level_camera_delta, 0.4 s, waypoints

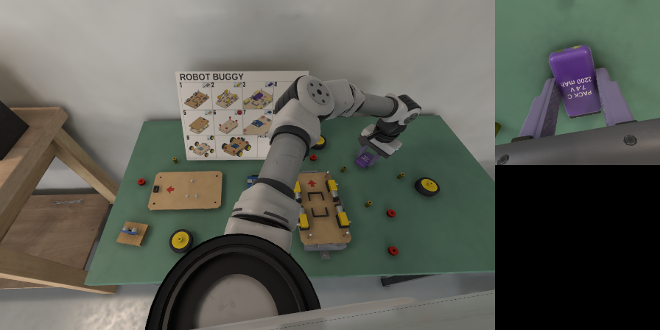R 429 611 467, 0 100 1, -59 -1 81, 37. Base. Head -7 54. Camera 634, 0 81 58, 100 0 0

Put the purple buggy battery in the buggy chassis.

R483454485502518502464 B500500500
